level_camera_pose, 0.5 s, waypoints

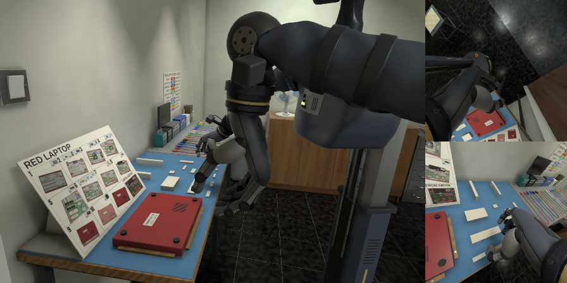R -22 378 999, -22 96 -16, -58 0 81, 39, tips 15 10 115, 15 85 116, 6 44 74, -10 40 66, -22 39 59. L 6 191 347, -64 77 10, -75 -64 13, 31, tips 15 -24 124, 21 -70 125, 4 -69 125, -12 -69 122, -28 -72 110. Base. Camera 522, 1 29 96, 100 -4 0
R495594500478596484442500581039t500500500i500500500m500500500r500500500l500500500 L502548337436577510425436513031t500500500i500500500m500500500r500500500l500500500 B500500500

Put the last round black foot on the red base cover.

R495593504478596484441500581038i500499500 L502548336436577510425436513031t500501500r499501500l500501500
